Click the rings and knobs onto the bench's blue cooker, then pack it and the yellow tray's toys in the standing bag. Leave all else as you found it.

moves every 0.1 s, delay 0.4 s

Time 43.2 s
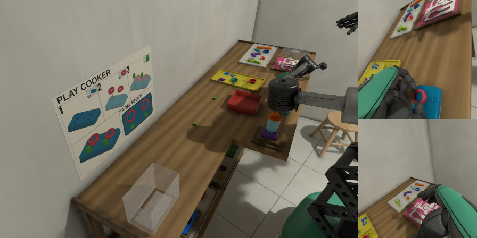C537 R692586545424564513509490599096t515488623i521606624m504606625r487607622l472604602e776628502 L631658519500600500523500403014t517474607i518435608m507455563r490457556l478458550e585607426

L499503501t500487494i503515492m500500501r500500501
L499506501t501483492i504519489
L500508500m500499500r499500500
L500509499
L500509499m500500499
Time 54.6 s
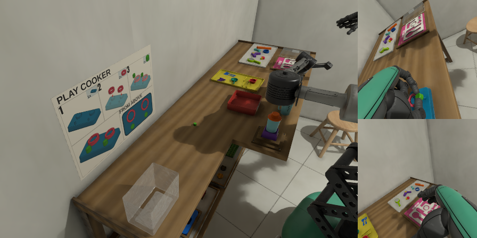C537 R692586545424564513509490599096t515488623i521606624m504606625r487607622l472604602e776628502 L637654516501600500487500401003t518466606i520443608m507455562r490458556l478458551e582600424

L499503501
L498503502
L499503502t502494497r500499500
L500503501
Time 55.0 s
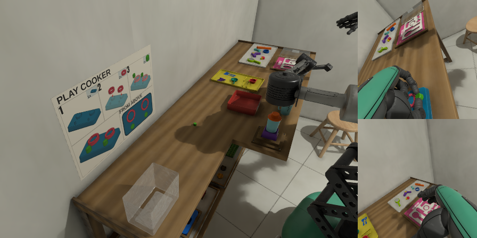C537 R692586545424564513509490599096t515488623i521606624m504606625r487607622l472604602e776628502 L638656516501600500487500401003t518466606i520443608m507455562r490458556l478458551e583601424

L500504500
L500504499
L500500500
L500499500
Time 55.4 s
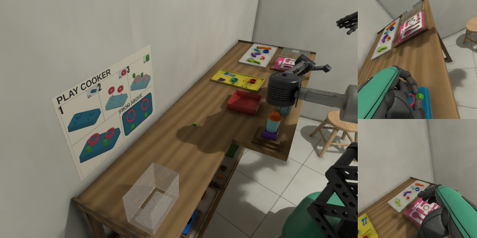C537 R692586545424564513509490599096t515488623i521606624m504606625r487607622l472604602e776628502 L637657517501600500487500401003t518466606i520443608m507455562r490457556l478458551e583601424

hold
hold
hold
hold
